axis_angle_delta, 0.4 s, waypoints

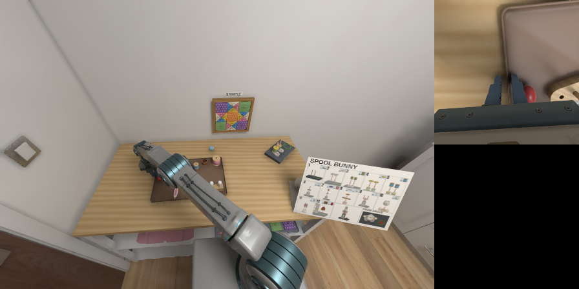R 574 486 777, 0 -1 -100, 4 -100 1, 16. Base. Camera 5 145 1563, 71 -5 -70, -7 -100 0

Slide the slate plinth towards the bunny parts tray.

position: 0.3 -1.3 10.0; rotation: 0.09 -0.10 0.99 0.5
base: 0.0 0.0 0.0
